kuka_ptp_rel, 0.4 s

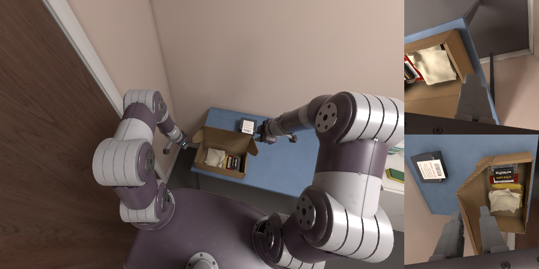R joints 0 11 34 103 42 15 -130, 477 -147 1151, 34 18 -92, -94 1 -35, 25. L joints 14 15 65 82 56 17 -96, 414 219 1008, 19 -20 -96, 48 87 -9, 0. Torso joints 901. Base. Camera 11 17 1765, 55 14 -82, 24 -97 0

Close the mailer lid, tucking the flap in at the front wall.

R: PTP_REL {A1 6.67, A2 4.22, A3 3.35, A4 -7.68, A5 5.09, A6 7.70, A7 -10.28}
R: GRIP(17.5)
L: PTP_REL {A1 1.88, A2 -1.15, A3 -0.51, A4 -2.68, A5 -1.14, A6 3.56, A7 -14.38}
L: GRIP(1.5)
SET_torso({t1 -1.0})
